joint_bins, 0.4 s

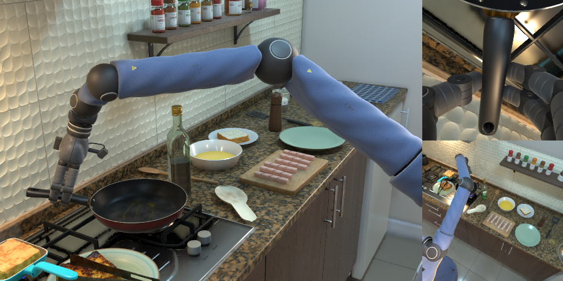R joints 126 7 -128 62 -56 37 33, 1040 7 1020, 29 17 -94, -50 87 0, 21, tips 0 -22 176, 15 22 178, -15 22 178. Torso joints 443. Base. Camera 203 952 1620, 37 -86 -36, -92 -39 -1

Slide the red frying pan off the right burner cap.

122 123 132 113 121 134 110 10 128 128 128 128 128 128 128 128 128 129 128 128 128
